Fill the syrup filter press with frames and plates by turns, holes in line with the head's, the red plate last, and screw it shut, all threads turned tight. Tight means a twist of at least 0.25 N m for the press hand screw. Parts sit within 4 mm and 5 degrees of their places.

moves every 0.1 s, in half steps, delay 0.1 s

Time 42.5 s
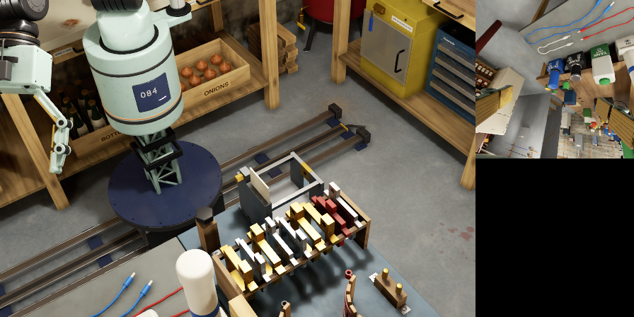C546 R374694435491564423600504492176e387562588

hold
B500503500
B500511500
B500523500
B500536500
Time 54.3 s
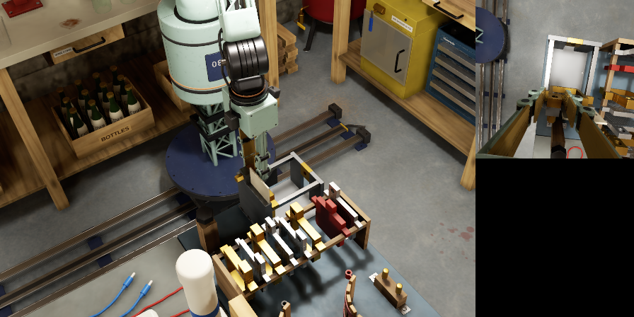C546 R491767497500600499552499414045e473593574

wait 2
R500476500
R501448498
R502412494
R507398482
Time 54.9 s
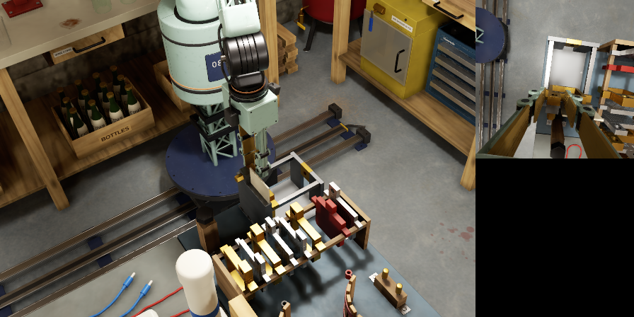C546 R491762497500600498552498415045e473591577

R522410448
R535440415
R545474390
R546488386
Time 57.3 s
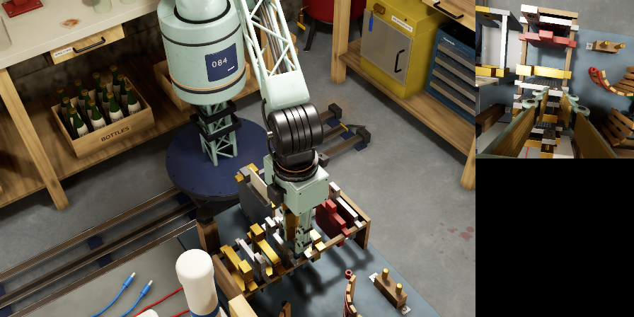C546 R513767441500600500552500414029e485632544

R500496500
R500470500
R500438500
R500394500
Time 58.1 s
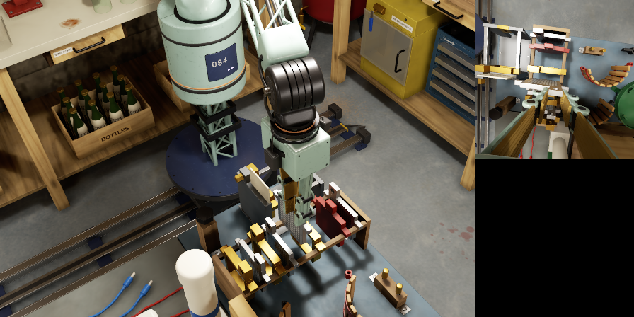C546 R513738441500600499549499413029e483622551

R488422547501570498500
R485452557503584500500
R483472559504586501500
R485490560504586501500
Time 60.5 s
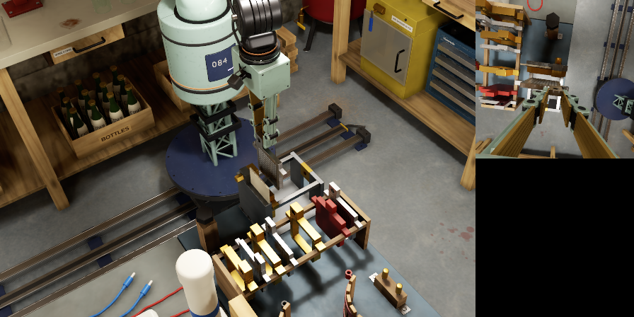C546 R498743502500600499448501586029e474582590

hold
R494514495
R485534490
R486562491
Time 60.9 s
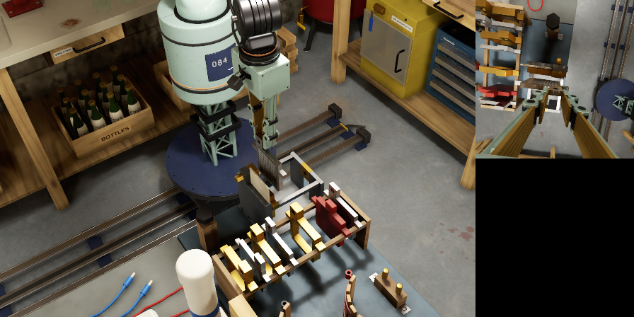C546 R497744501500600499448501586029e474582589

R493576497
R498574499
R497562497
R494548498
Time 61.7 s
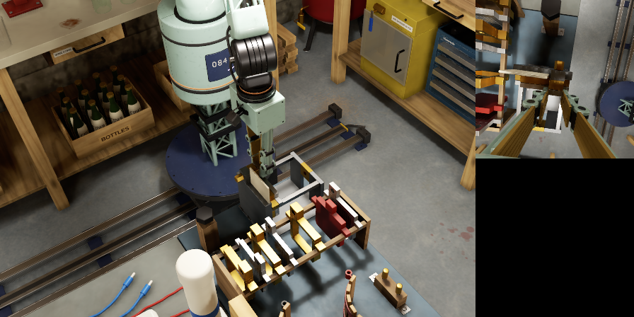C546 R495767500500600499448501586029e476593575

R501500498
hold
R502500501
hold
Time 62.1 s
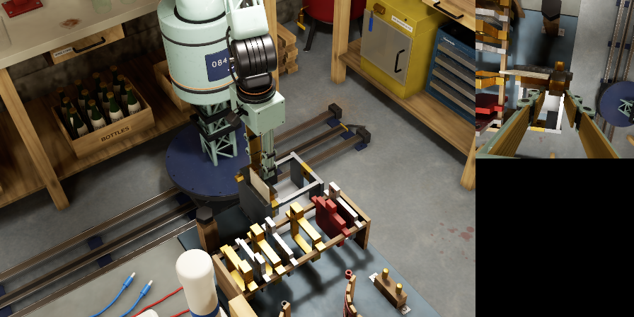C546 R495767499500600499448501586044e476593575

hold
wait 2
R500476500
R501448498
R509414486497500503500
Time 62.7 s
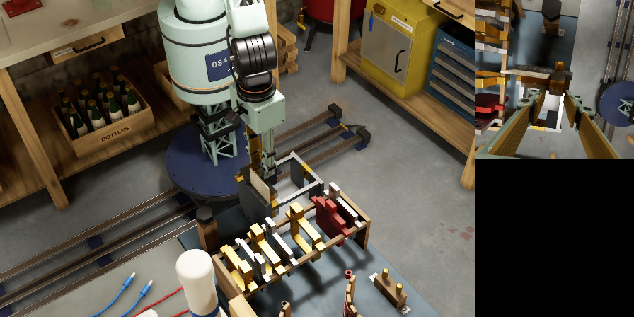C546 R495764499500600499448501586044e475593576

R521408468497500507500
R542426439493500515500
R560458417490500522500
R572484399487500526500
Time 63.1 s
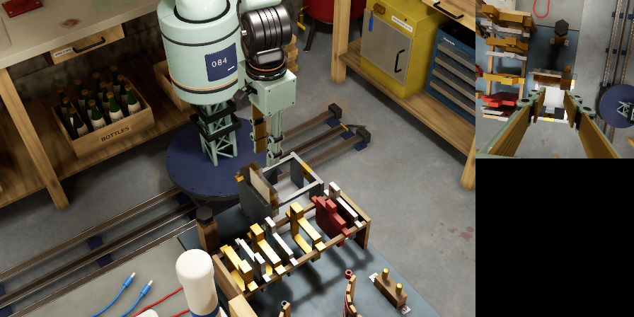C546 R498749493496600496448501586044e477587582

R573494397484500526500
R569508399483500525500
R566532406482498522500
R545572436485498516500
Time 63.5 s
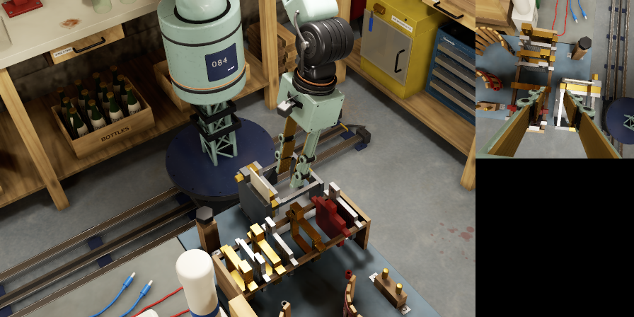C546 R514747471477597488449498586044e492599574

R522600466
R506596489492498504500
R503570497494498501500
R502536501
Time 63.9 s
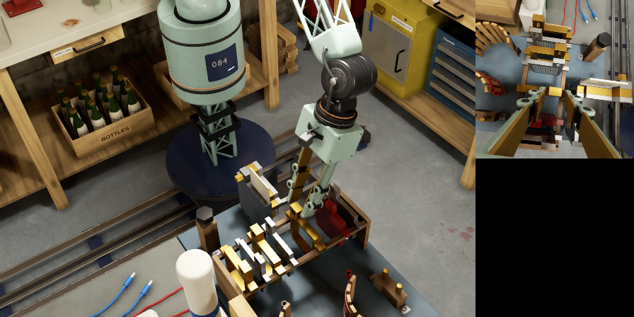C546 R518764464471594484448499586044e502613564

hold
hold
hold
R500502500500500500474
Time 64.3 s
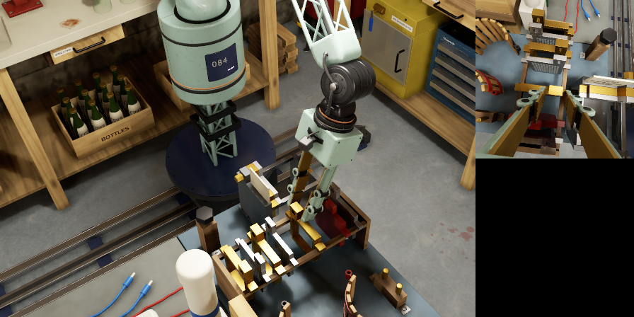C546 R518767464471594482448500585044e503615563

hold
hold
hold
hold
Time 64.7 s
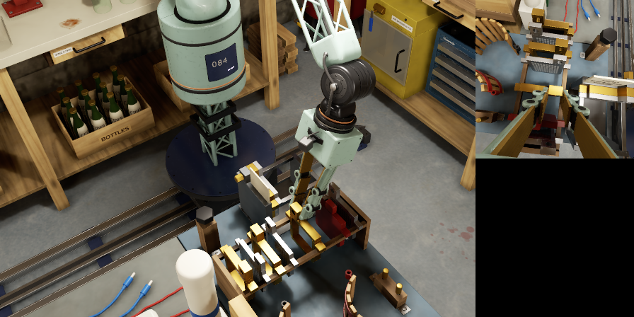C546 R518767464471594482448500585030e503615563

hold
R500494500
R500472500
R500438500
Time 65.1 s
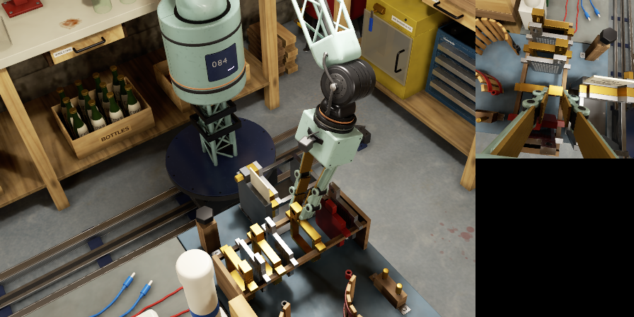C546 R518767464471594483448500585029e503615563

R499396504
R496372515
R482378545496500499500
R467402579
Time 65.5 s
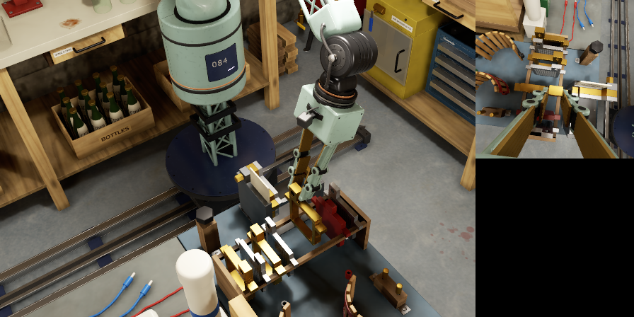C546 R517747466472594483448500585029e500606570

R456446606
R453476621
R450496625502502501500
R453502619
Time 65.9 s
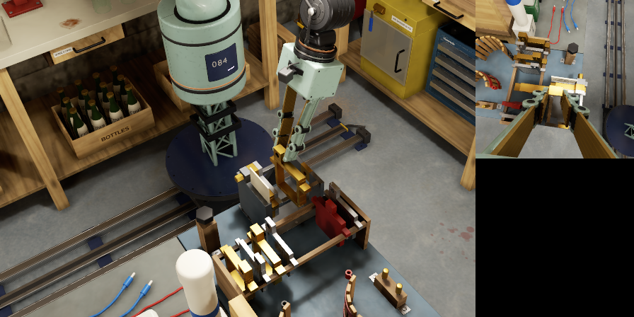C546 R509738488473594479447503585029e493588588

R462514591
R477526556
R491522524
hold
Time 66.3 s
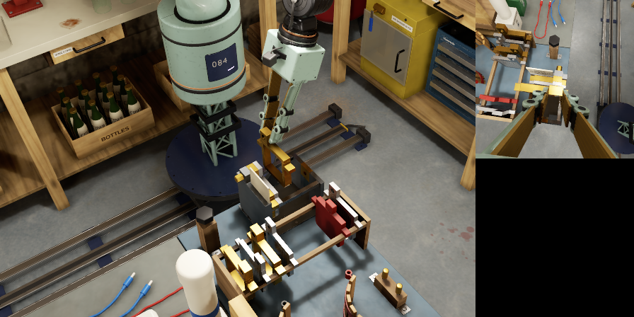C546 R502742504473594481448502585029e488580598

hold
hold
R494512495497500500500
R489532488496502502500
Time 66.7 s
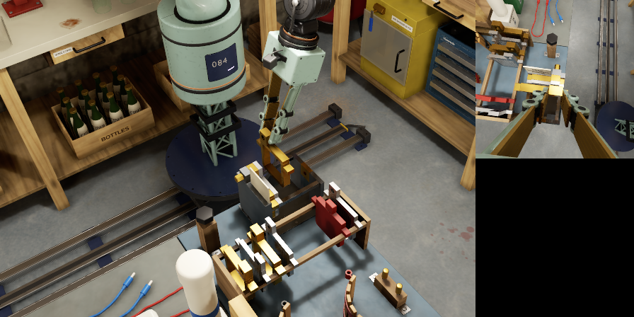C546 R502743504472594482448501585029e489581596

R489562488
R494576495
R497574497
R501564496
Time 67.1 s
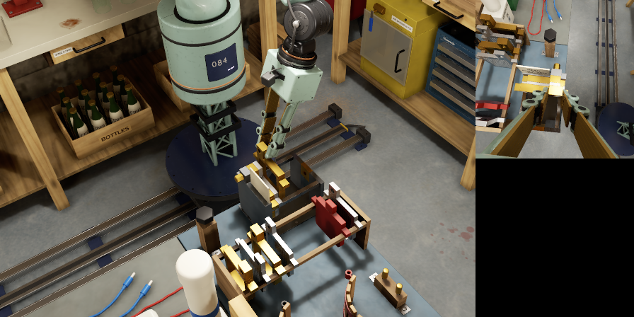C546 R500756503470594482449500586030e492587589

R494548501
R494540498
R495524496
R494512498500500500514
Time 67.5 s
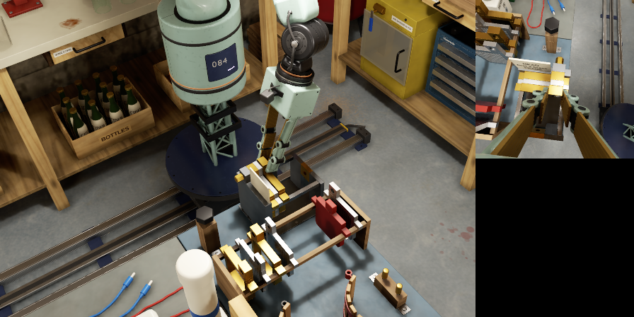C546 R499767502471594481449501586029e494592583

R497502500
hold
hold
hold
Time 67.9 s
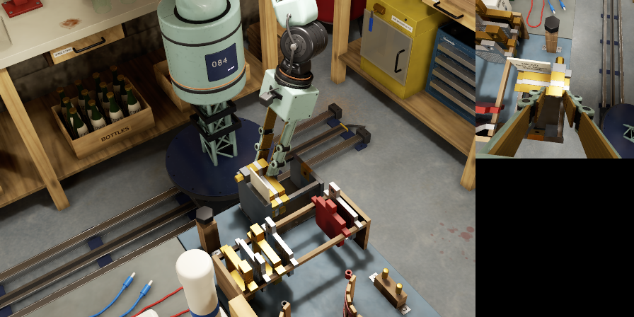C546 R499767502471594481449501586044e494593582

R502500501
hold
hold
hold
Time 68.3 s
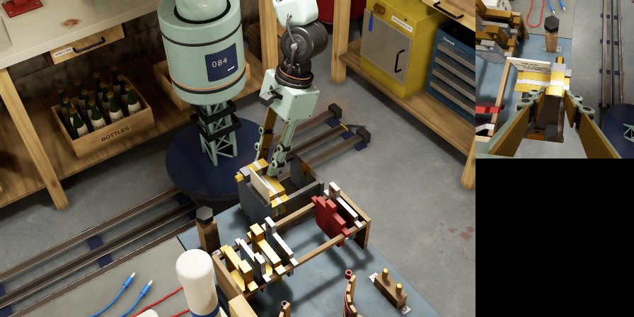C546 R499767502471594481449501586044e494593582

R500472500
R500442497
R502412478
R503408451
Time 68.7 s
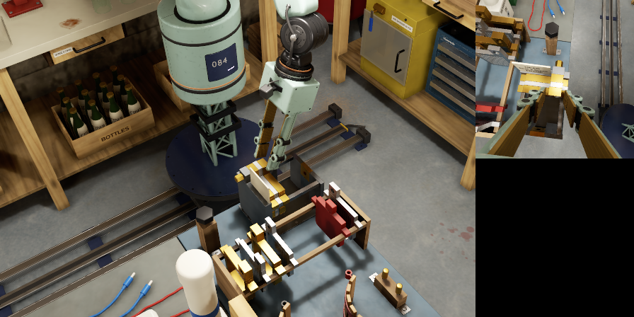C546 R499762502471594481449502586044e493590585

R507430415
R510460387502500501500
R512488368
R510496367
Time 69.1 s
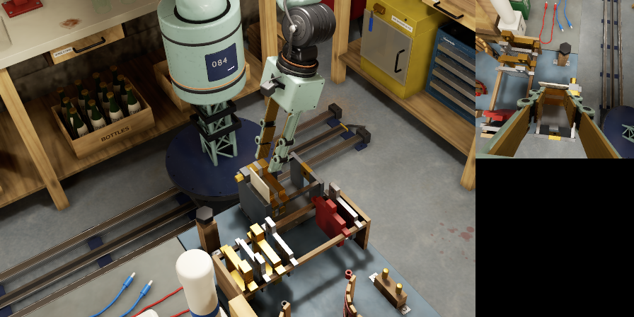C546 R500747483472594483449500586044e490590584

R511504370497498500500
R510526377
R505568411
R503600451
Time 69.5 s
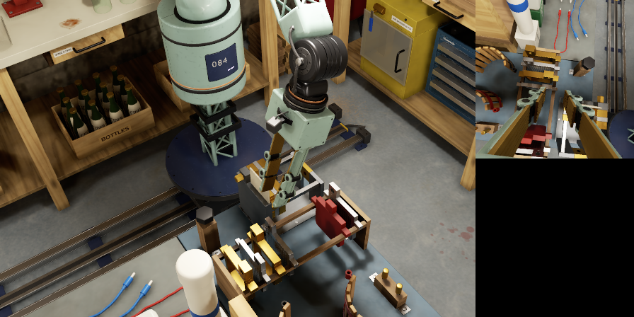C546 R502749458471595485449498586044e491605567

R502602481
R502576494
R502540501
hold
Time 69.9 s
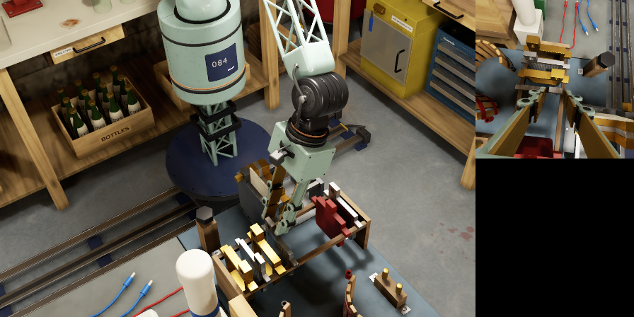C546 R502767454471594483449500586044e494617558

hold
R500500500
hold
hold
R500500500500500500474
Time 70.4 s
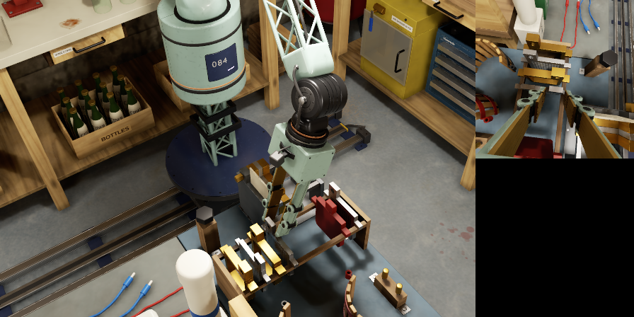C546 R502768455471594482448501586044e494617558

hold
hold
hold
hold
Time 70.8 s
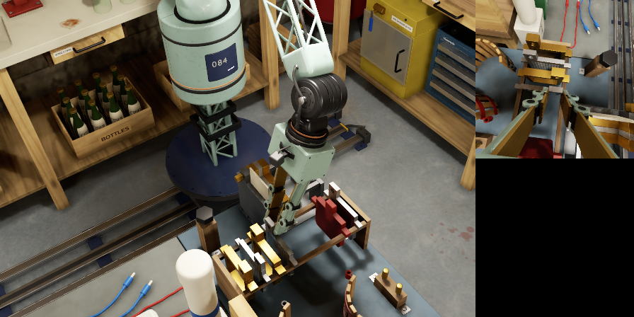C546 R502768455471594482448501586030e494617558

hold
R500486500
R500462500
R500426500
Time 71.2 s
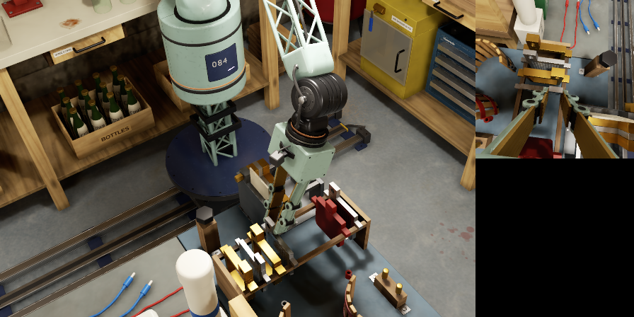C546 R502767455471594482448500586029e494616558

R501392498
R500376500
R500370503
R502376517
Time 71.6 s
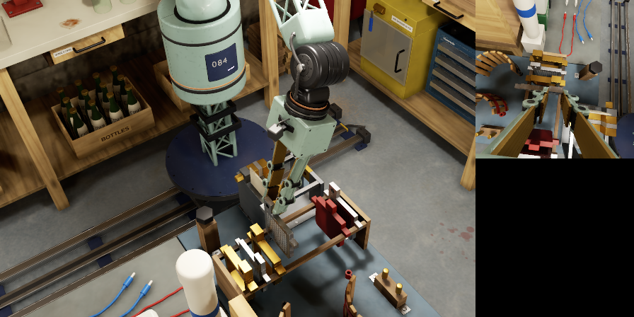C546 R502745455472594482448500585029e491608565

R503386544
R505412573
R506446603
R507478619
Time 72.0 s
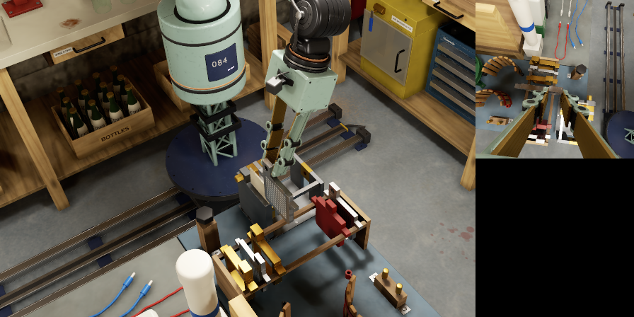C546 R503725465472594481448502585029e489595577

R508494627
R508506627503502500500
R507518624
R506542610
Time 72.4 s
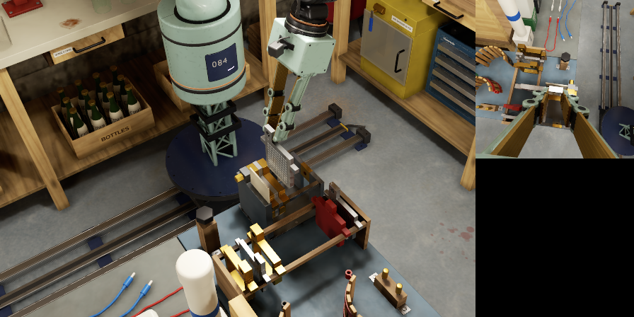C546 R505724490472593479448504585029e488581596

R506572588
R503586557
R501578527
R501550508
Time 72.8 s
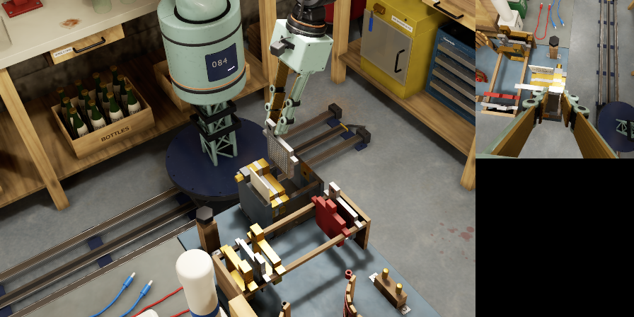C546 R506736506471594480448503585029e490578601

hold
hold
hold
R500498500
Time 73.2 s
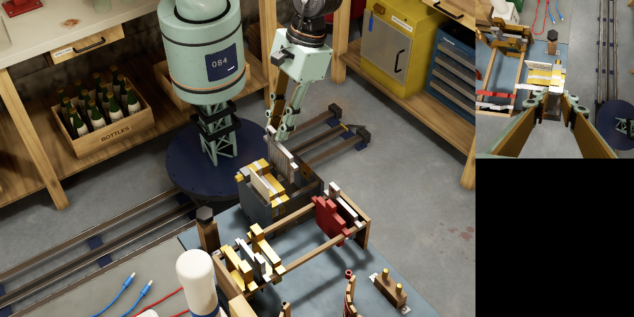C546 R506743507472594481448501586029e492581598

R494508498
R488524493
R485548490
R489570494
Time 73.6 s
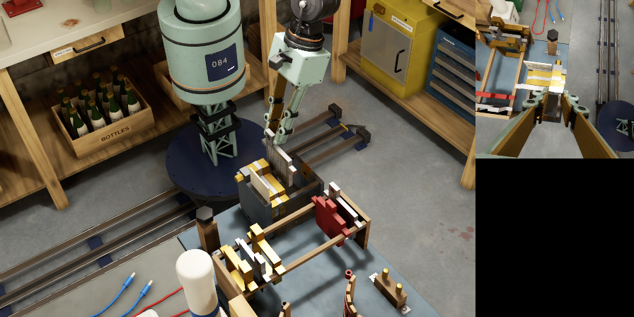C546 R505746506472594481448502586029e492582596

R496578499
R497570500
R496556499498498499500
R495548496
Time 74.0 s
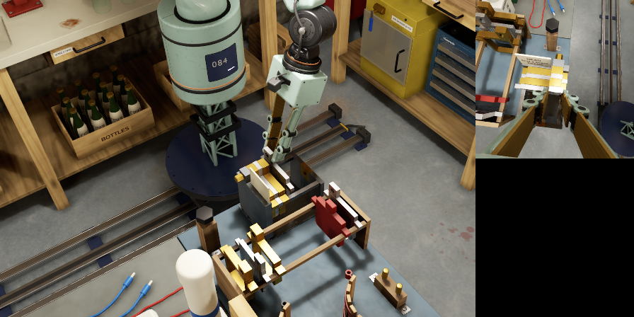C546 R504761505471594481448501586029e495589588

R494534498
R494518498
R496506499500500500515
R498500499
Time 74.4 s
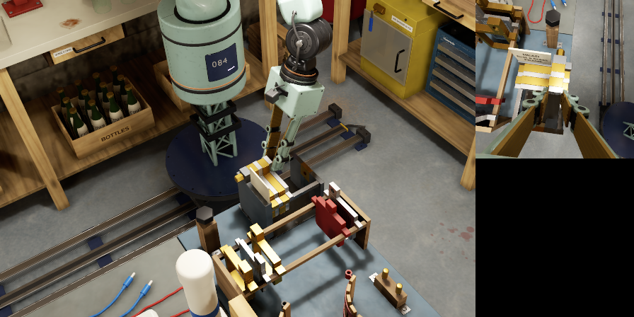C546 R503768505472594481448502585029e496592583

R500500500
hold
hold
hold
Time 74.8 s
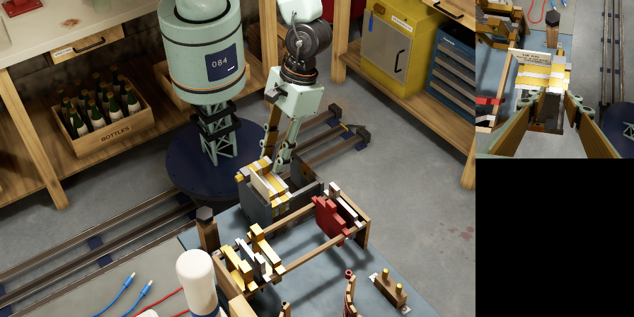C546 R502768505472594481448502585044e496593583

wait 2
R500476500
R500448497
R497414485
R495404465
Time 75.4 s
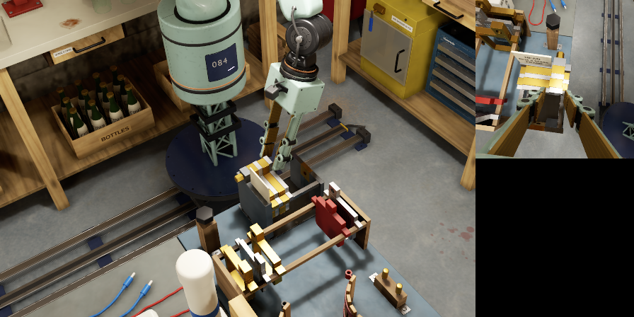C546 R503763504472594481448502585044e495590586

R490416433
R486442403
R482474382500502503500
R483492375500500503500
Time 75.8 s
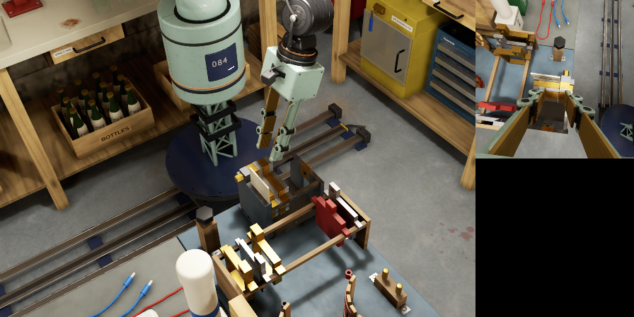C546 R501746493473594481448502585044e489586588

R481500374
R481506374
R480522378496500502500
R483544388
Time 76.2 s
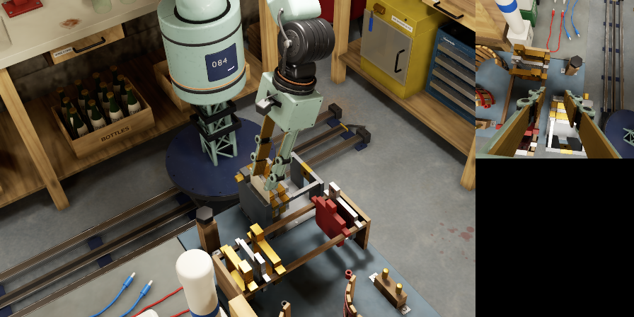C546 R497745468472595484448499585044e488598573

R487580415
R490598448
R496592476
R498568490
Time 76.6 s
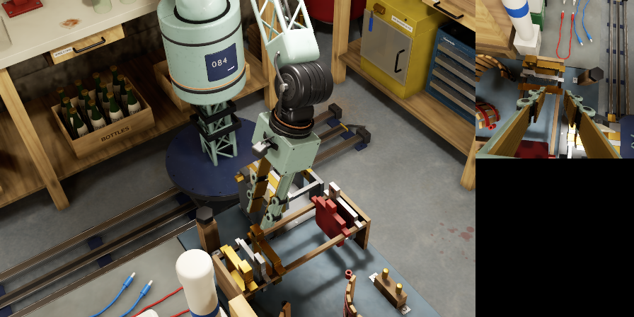C546 R494758451471595485449498586044e488614558

R498534499
hold
hold
R500500500
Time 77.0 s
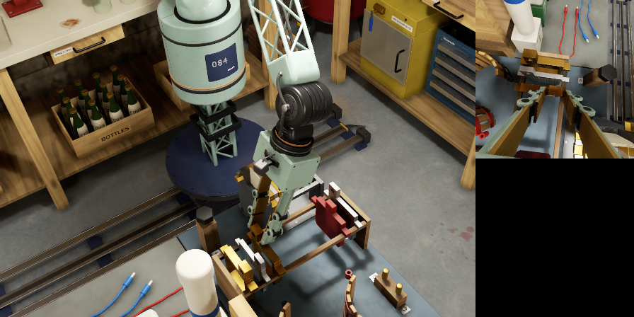C546 R494767449471594483448500585044e489618555

hold
hold
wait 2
R498502499
hold
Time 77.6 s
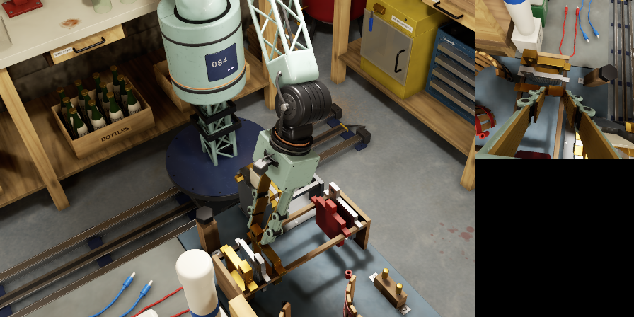C546 R494767449471594482448500585044e489618555

hold
hold
R500500500500500500474
hold
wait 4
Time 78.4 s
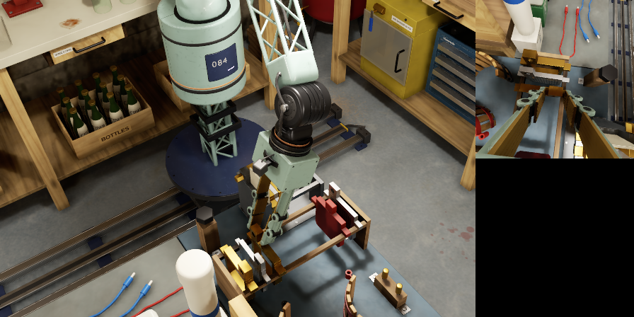C546 R493768449471594482448500585044e489618555

hold
hold
hold
hold
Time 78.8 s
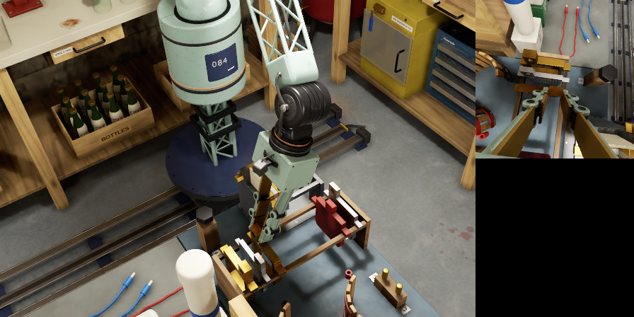C546 R493768449471594482448500585029e489618555

R500484500
R502456501
R501414498
R501378498
R502358504
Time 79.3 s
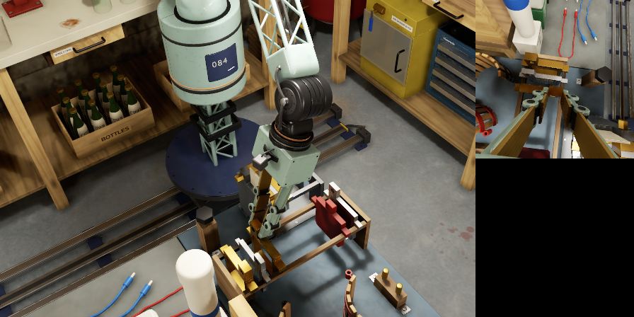C546 R494760449471594484448499585029e488615557

R504354514
R511370540
R518396574
R525428605494500501500
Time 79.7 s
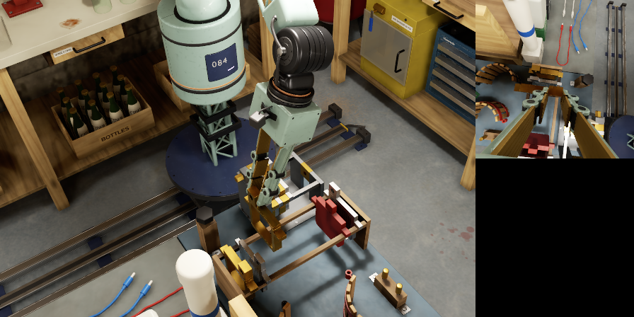C546 R495733453472594483448500585029e485602568

R530456625
R531474633
R534482633
R532488632
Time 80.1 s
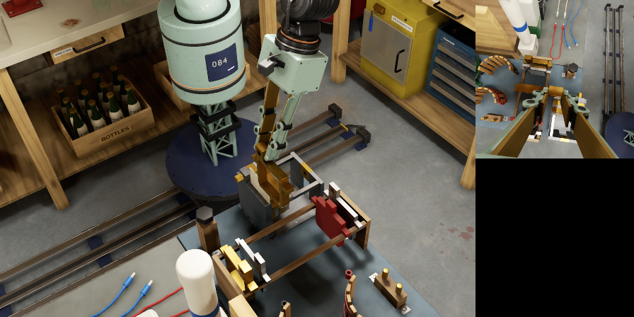C546 R500724476472593478447504585029e486585589

R533500630
R529532614501502498500
R522574587
R512594551
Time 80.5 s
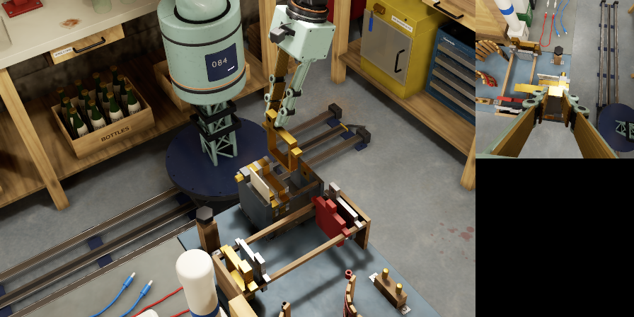C546 R507725502472593478448504585029e488576605

R506586521
R502554504
R500522500
hold
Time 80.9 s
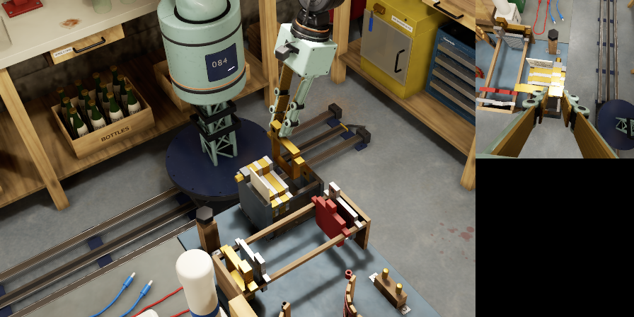C546 R509742508471594481448501586029e493580599

hold
hold
hold
hold
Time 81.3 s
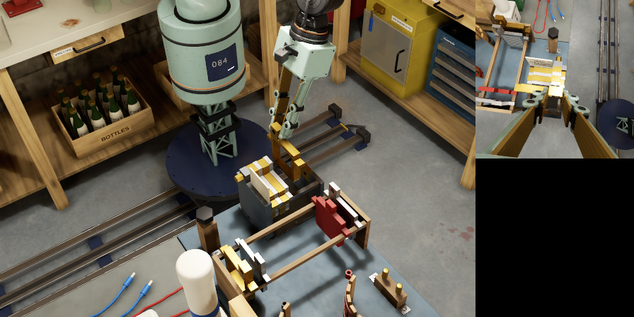C546 R509743509472594481448502586029e493580599

R500494500
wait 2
R502494501
hold
R500498500
R494514495497500500500
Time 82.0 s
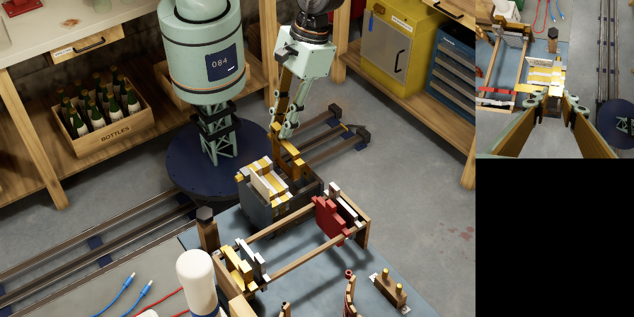C546 R509742509472594481448502586029e493580599

R488534490499500502500
R491558492
R495574496499500502500
R498572499
